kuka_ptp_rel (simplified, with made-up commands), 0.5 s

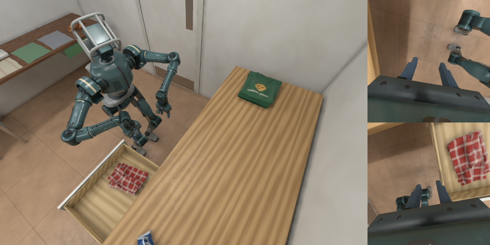R joints 74 61 -79 123 73 -87 62, 411 -238 915, 18 0 -98, -1 -100 0, 37. L joints 95 20 -109 99 92 -73 -12, 428 43 876, 1 0 -100, -100 -1 -1, 55. Torso joints 378. Base. Camera 1017 -523 1902, -34 46 -82, 83 55 -4

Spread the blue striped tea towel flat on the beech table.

R: PTP_REL {A1 0.04, A2 -0.04, A3 0.01, A4 0.10, A5 -0.01, A6 -0.08, A7 0.12}
L: PTP_REL {A1 0.03, A2 0.11, A3 0.00, A4 0.15, A5 -0.04, A6 0.03, A7 0.05}
SET_base({forward 121.0, left 16.0, turn_left -0.12})
